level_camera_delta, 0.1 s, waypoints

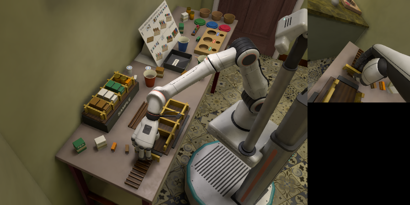R -6 1130 678, 0 100 0, -43 0 -90, 19, tips 21 46 177, 34 86 178, 9 87 178, -14 57 94, -30 55 84. Base. Camera 1188, 1 75 67, 100 -1 0

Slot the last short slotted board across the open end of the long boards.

R500505501500500500499t500501500i500499500m500499500r500500500l500500498 B500500500
